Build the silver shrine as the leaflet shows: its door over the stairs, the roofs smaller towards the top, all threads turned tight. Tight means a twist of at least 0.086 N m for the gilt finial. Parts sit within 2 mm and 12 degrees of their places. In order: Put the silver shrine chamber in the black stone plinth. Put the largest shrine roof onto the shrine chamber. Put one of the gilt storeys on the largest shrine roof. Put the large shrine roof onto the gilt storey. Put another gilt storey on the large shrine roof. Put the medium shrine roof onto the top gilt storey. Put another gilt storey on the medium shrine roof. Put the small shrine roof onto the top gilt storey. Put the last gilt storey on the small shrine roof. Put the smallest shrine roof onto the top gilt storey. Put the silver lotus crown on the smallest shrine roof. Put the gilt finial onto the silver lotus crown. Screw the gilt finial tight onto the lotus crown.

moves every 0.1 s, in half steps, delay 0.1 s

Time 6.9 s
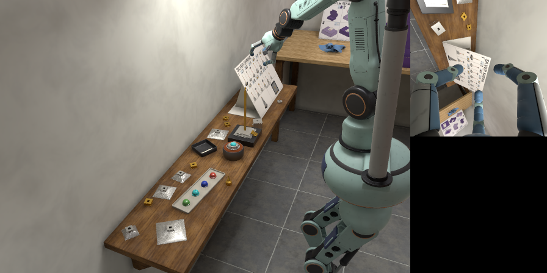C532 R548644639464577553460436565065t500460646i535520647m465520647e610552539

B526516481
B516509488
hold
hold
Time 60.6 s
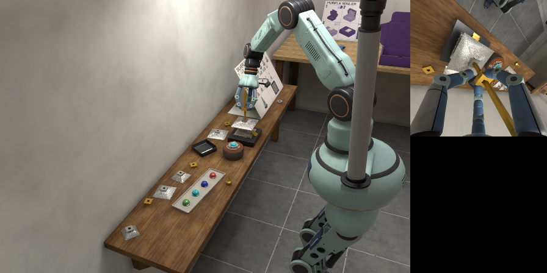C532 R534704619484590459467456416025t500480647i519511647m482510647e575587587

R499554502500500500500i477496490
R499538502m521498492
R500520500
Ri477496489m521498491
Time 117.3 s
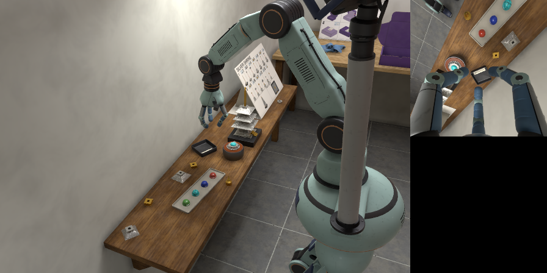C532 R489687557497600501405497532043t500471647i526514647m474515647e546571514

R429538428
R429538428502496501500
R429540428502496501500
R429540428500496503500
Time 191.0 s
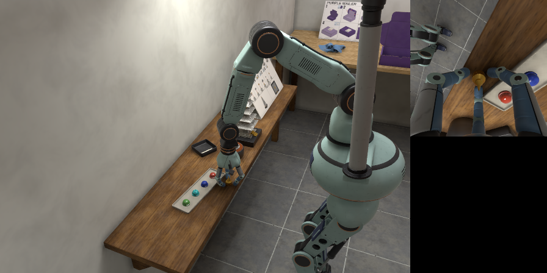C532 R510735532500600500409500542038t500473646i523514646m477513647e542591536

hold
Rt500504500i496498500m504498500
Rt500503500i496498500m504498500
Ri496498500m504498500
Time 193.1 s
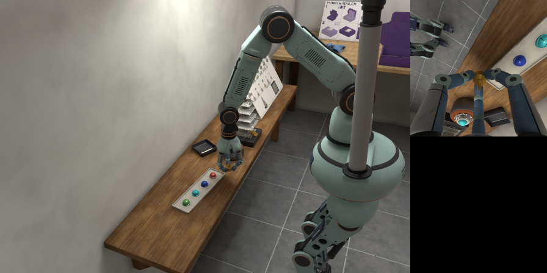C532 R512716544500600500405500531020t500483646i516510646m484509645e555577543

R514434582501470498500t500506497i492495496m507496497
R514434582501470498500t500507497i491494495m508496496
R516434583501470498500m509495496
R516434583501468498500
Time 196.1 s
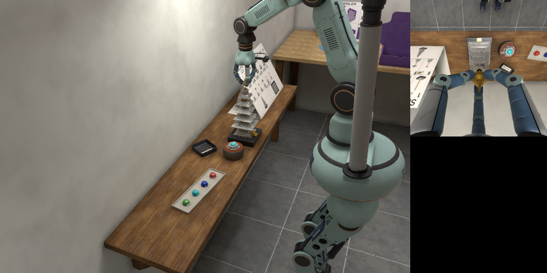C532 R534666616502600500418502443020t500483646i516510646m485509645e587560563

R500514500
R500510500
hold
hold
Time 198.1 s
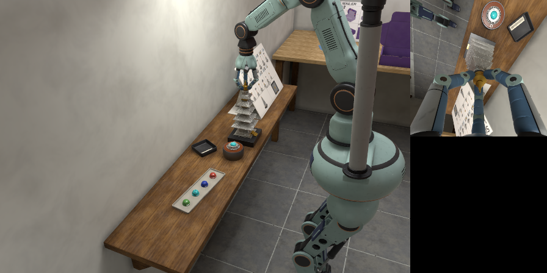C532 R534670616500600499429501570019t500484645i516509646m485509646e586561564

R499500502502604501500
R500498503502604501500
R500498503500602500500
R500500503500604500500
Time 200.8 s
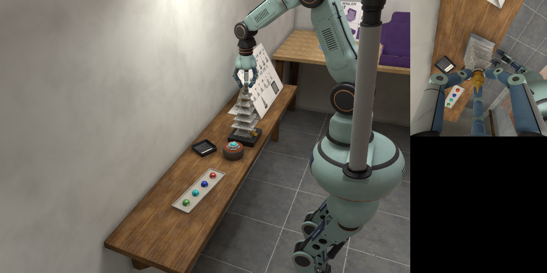C532 R534670616500600500586500449030t500477646i519512646m479511646e587561564

R500500500500412500500t500498501i502500501
R500500500500394500500m500501500
R500498500500392500500m500501500
R500498500500390500500
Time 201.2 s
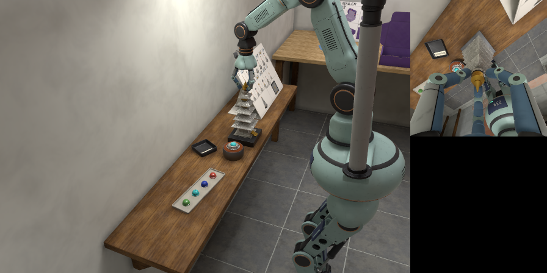C532 R534670616500600500599500510033t500475647i521512647m479512646e587561564

R500500500500390500500
R500500500500392500500
R500500500500390500500
R500500500500390500500
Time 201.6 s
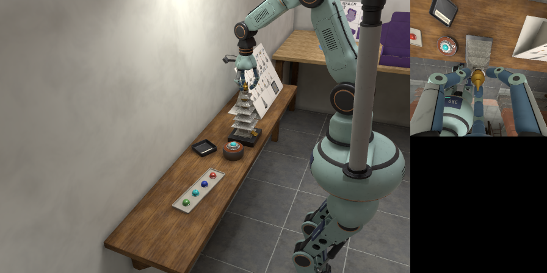C532 R534670616500600500559500581034t500475647i521512647m479512646e587561564

R500500500500392500500
R500500500500392500500
R501498498500390500500
R501498498498390499500
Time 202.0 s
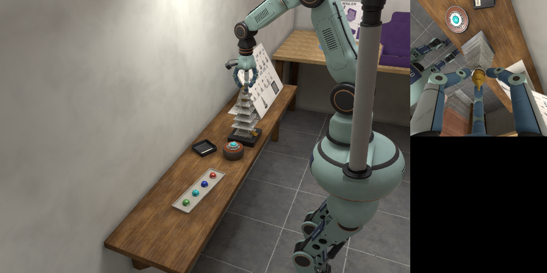C532 R534669616500600501470499595034t500475647i521512647m479512646e587561564

R500500500498390499500
R499500502500390500500
R500500500500392500500
R501500498500390500500
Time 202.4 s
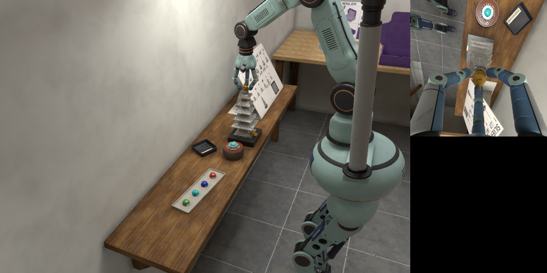C532 R534669616500600500414500551034t500475647i521512647m479512646e587561564

R500500500500390500500
R500500500500388500500
R500500500500390500500
R500498500500390500500
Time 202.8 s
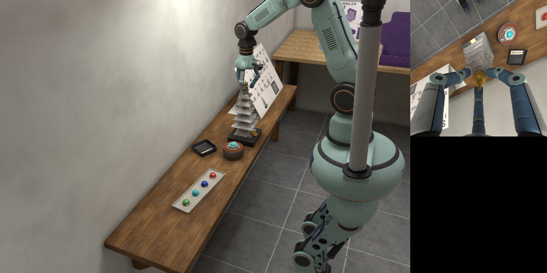C532 R534669616500600500408500461034t500475647i521512647m479512646e587561564

R500498500500392500500
R500500500500390500500
R500500500502388501500
R500500500502390501500
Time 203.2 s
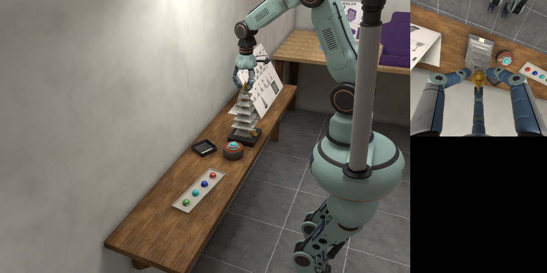C532 R534669616500600499457499410034t500475647i521512647m479512646e587561564

R500500500501390498500
R500500500501390498500
R498500499500398500500
R500500500500438500500
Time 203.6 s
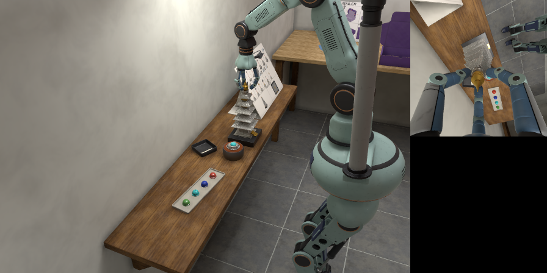C532 R534669616500600500538500407034t500475647i521512647m479512646e587561564

R500500500500478500500
hold
hold
Rt500505500i495497500m504498500
hold
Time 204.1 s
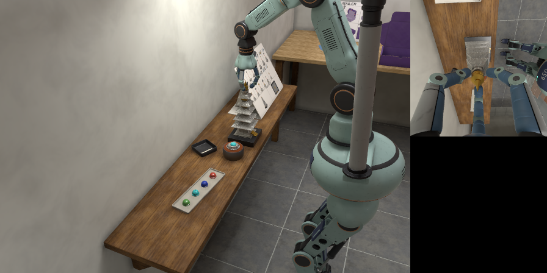C532 R534669616500600500554500416033t500475647i521512647m479512646e587561564

Rt500506500i495497500m504498500
Rt500502499i498499499m501499499
Rt500505498i494497497m505497498
Rt500508496i491495495m509495496
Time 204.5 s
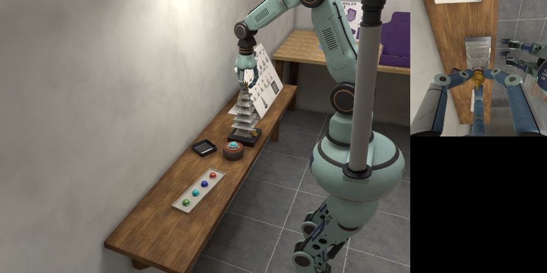C532 R534669616500600500554500416023t500480646i516509646m483510646e587561564

R500498500500508500500t500510496i489493494m511493495
R500498500500546500500i489493494m511493494
R500498500500586500500t500510495
R500498500500604500500t500510496
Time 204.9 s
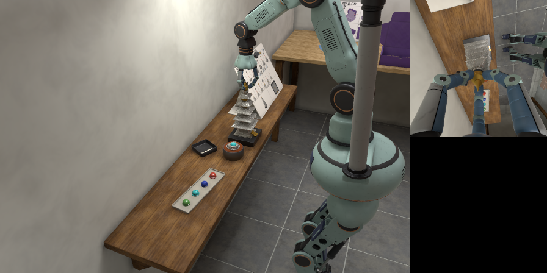C532 R533669616500600500513500401019t500482646i514508645m485510645e587561564

R500498500500608500500t500509496
R502498501500610500500
R502498501500612500500
R502498501500608500500
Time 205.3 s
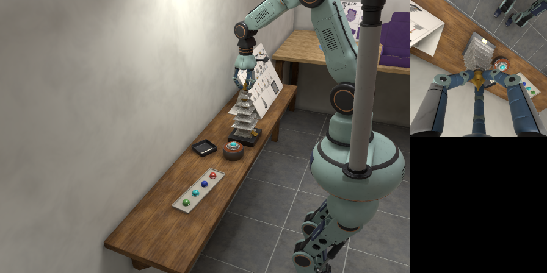C532 R533669616500600500443500418019t500482646i514509645m485510645e587561564

R502498501500608500500
R502498501500610500500
R502498501500610500500
R503498500500608500500i490493495m509491495
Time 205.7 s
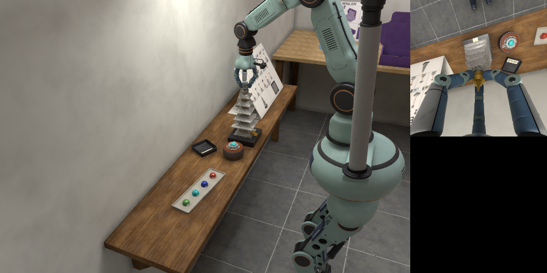C532 R533669616500600500400500496019t500482646i515509645m485510645e587561564

R504498501500610500500
R504498501500612500500
R504498501500610500500
R504498501500610500500t500507497i490494495m508491495
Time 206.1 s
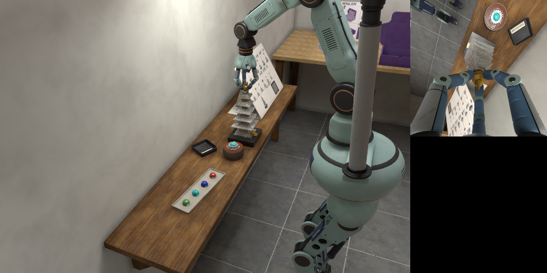C532 R533669616500600500430500571019t500482646i515509646m485510645e587561564

R503498500500610500500
R503498500500610500500m507492496
R503498500500610500500t500507497
R504498498500610500500i491495495m506492496
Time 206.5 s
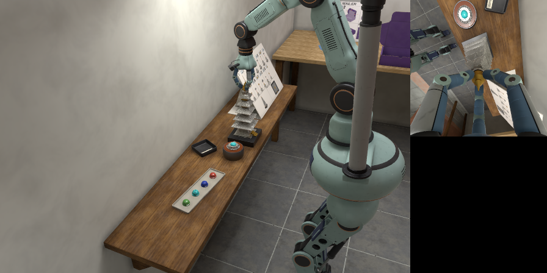C532 R533669616500600500506500600020t500482646i515508646m485510646e587561564

R504498498499610502500
R504498498499610502500t500506497i491495496
R504498498500610500500m506493496
R504498498498610499500
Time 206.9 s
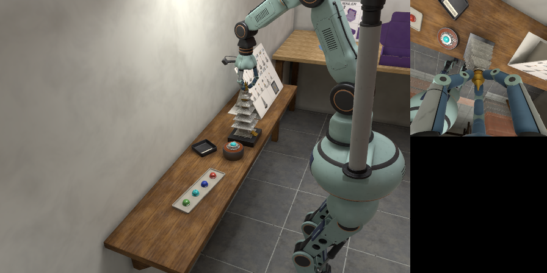C532 R533669616500600500578500563020t500481646i515508646m485509645e587561564

R502498497498612499500
R502498497500610500500
R501498498500610500500t500508496
R501498498500610500500
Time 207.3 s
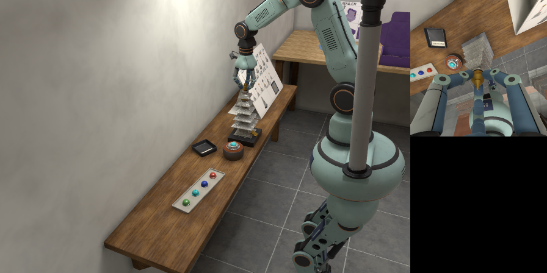C532 R534669616500600500600500495020t500481646i515508646m485509645e587561564

R500498497500602500500
R500496497500564500500t500509496i491495495m508493495
R501496498500522500500t500510496i490495495m509492495
hold
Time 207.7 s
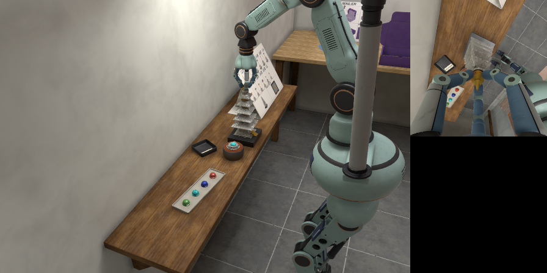C532 R534669616500600500585500448020t500481646i514508646m484508645e587561564

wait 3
Rt500505498i495497498m504496498
Rt500500499i500499500m501500500
Rt500498500i502501500m498501500
R500498500t500496500i503502500m496502500
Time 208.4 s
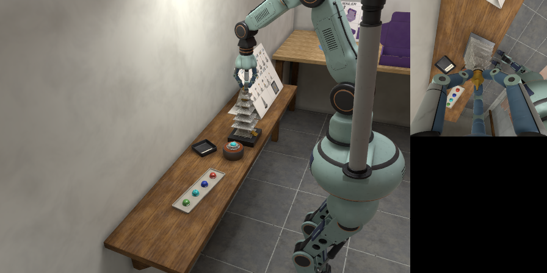C532 R534669616500600500585500448023t500479646i516508646m483509646e587561564

Ri503502500
hold
Rt500499500i503502500m498501500
Rt500499500i503502500m498502500
R500500500500476500500i503502500
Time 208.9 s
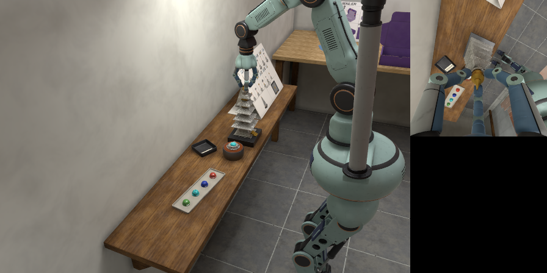C532 R534669616500600500585500448030t500476646i519510646m480511646e587561564

R500500500500430500500t500499500
R500500500500400500500
R500500500500392500500
R500500500500390500500
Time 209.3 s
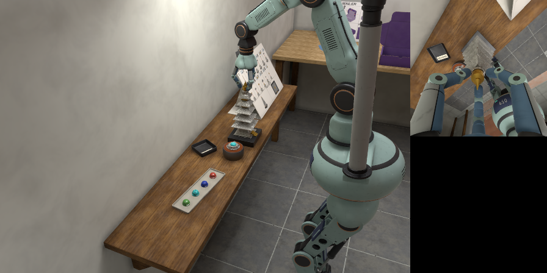C532 R534669616500600500600500500034t500475647i522512646m479512646e587561564

R500500500500388500500
R500500500500390500500
R498500499500392500500
R498500499500388500500
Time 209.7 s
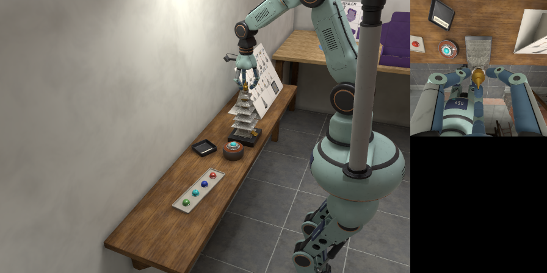C532 R534669616500600500560500580034t500475647i522512646m478512646e587561564

R500500500500388500500
R502500501500390500500
R500500500500392500500
R500500500500392500500
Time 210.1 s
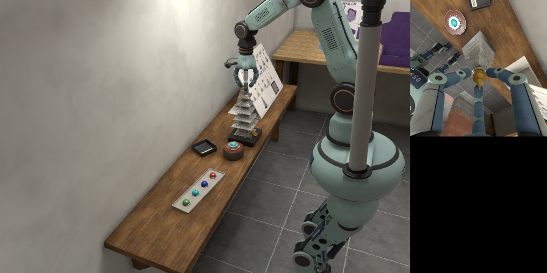C532 R534669616500600500490500600034t500475647i522512646m478512646e587561564

R500500500500390500500
R500500500500392500500
R500500500500390500500
R499500502500390500500
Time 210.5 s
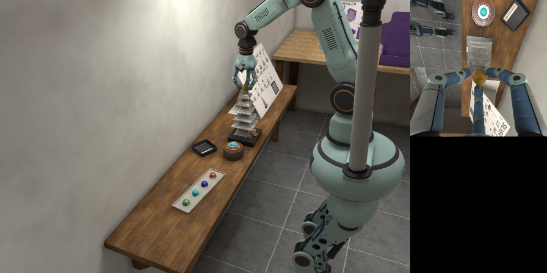C532 R534669616500600500414500552034t500475647i522512646m478512646e587561564

R499500502501388498500
R500500500501390498500
R498500499500390500500
R498500499500390500500
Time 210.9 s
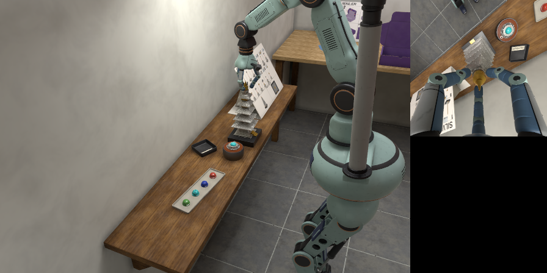C532 R533669616500600500402500480034t500475647i522512646m478512646e587561564

R500500500500392500500
R500500500500392500500
R500500500500390500500
R500500500500390500500
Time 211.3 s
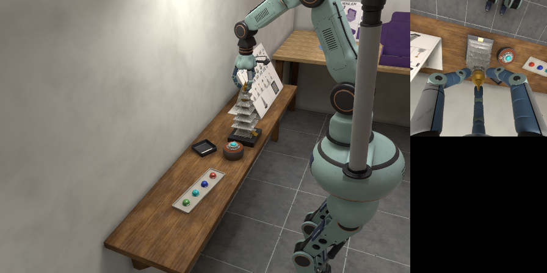C532 R533669616500600500448500415034t500475647i522512646m478512646e587561564

R500500500500390500500
R500500500500390500500
R500500500500390500500
R500500500502416501500
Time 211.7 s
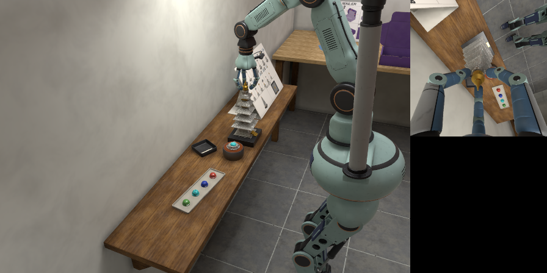C532 R533669616500600500539499408034t500475647i522512646m478512646e587561564

R500500500502460501500
R500500500500490500500
hold
hold
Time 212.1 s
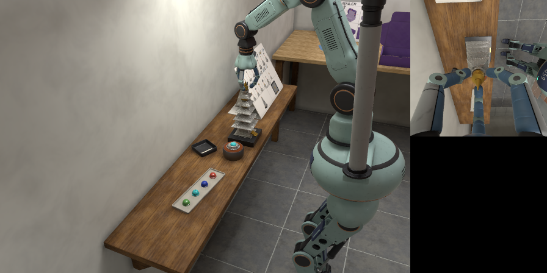C532 R533669616500600500554500416034t500475647i522512646m478512646e587561564

Rt500505500i496498500m503498500
hold
Rt500505500i496498500
Rt500503500i496498500m503498500
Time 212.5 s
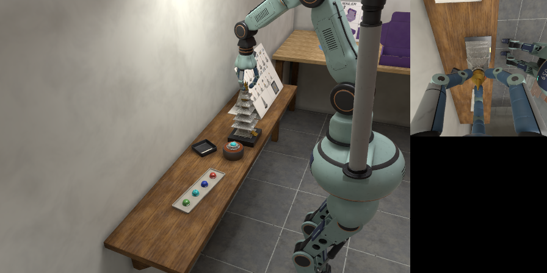C532 R533669616500600500554500416026t500480647i518510646m481511646e587561564

Rt500500499m503498501
Rt500503499i498499499m502499499
Rt500506498i494497497m505497497
Rm505497497
R500498500500524500500t500507497i493496496m506497497
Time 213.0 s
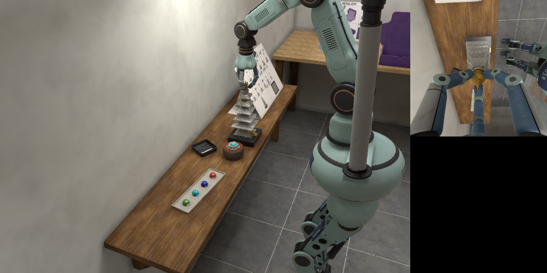C532 R533669616500600500554500416022t500481646i516509646m484509646e587561564

R501498498500568500500i493496496m507496497
R501498498500600500500t500507497
R500498500500608500500t500508497i491496496m508495496
R500498500500610500500t500509496i490495495m509494495
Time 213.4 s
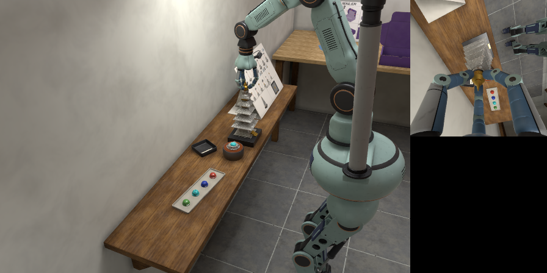C532 R533669616500600500492500400020t500482646i515509645m484510646e587561564

R501498498500608500500t500509496i489494495m510493495
R501498498500610500500
R500498500500610500500
R500498500499610502500
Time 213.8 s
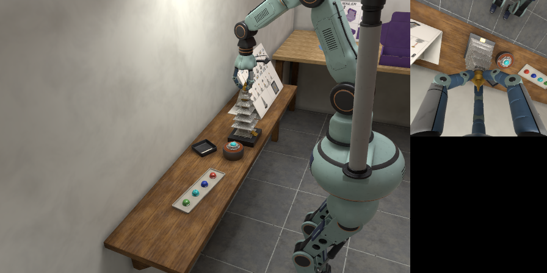C532 R533669616500600500420501439020t500482646i515509646m484509646e587561564

R500498500499608502500
R500498500500610500500t500508496i490495495m509494495
R500498500500610500500
R500498500500610500500
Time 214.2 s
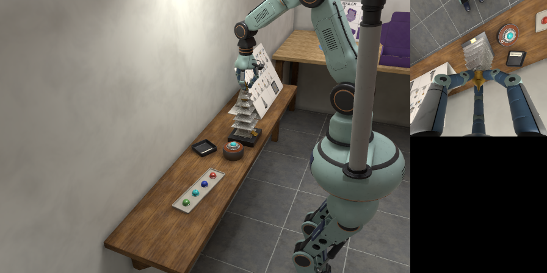C532 R533669616500600500401500517020t500482646i515509646m484510646e587561564

R502498501500610500500
R502498501500608500500
R502498501500610500500
R502498501500612500500
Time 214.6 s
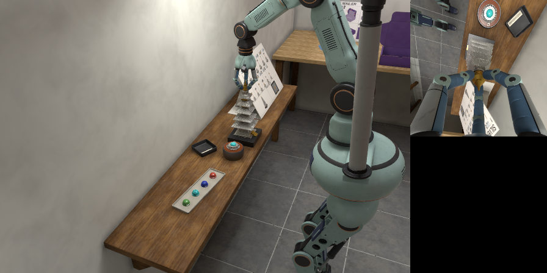C532 R533669616501600500446500584020t500483646i515509646m484510645e587561564

R503496500502610501500i489495494m509493494
R503496500502610501500
R503498500500610500500
R503498500499610502500
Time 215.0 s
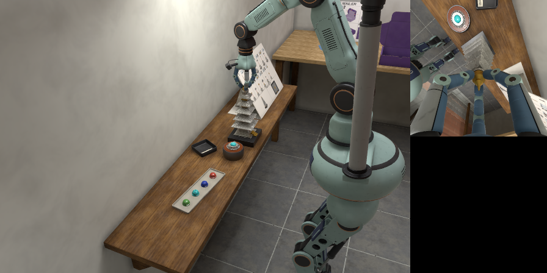C532 R533669616500600500516500599020t500482646i516509646m484510645e587561564

R503496500500610500500
R503496500500610500500
R501496498500608500500
R501496498500610500500
